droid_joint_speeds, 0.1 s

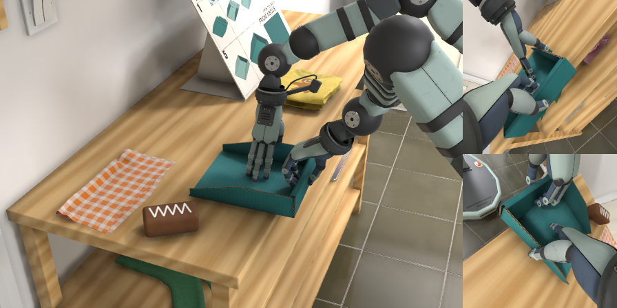R joints 129 0 21 75 4 -52 -82, 549 -88 823, 2 -39 -92, -3 92 -39, 78, tips 19 38 105, 22 121 81, 3 135 77, -15 122 81. L joints 137 0 56 118 53 7 20, 448 -5 825, 1 -1 -100, -100 6 -1, 15, tips 14 -35 103, 17 -63 105, 3 -62 105, -11 -59 102. Torso joints 563. Base. Camera 184 941 1502, 35 -77 -53, -91 -40 -2

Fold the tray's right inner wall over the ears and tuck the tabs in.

[0.00, 0.00, 0.00, -0.01, 0.00, -0.02, 0.00, 0.22, 0.000, 0.000, 0.000, 0.000, 0.000, 0.000, 0.000, 0.000, 0.000, 0.000, 0.000, 0.000, 0.04, -0.19, -0.06, 0.32, 0.16, 0.70, 0.51, 1.00, 0.000, 0.000, 0.000, 0.000, 0.000, 0.000, 0.000, 0.000, 0.000, 0.000, 0.000, 0.000, -0.007, 0.000, 0.000, 0.00]
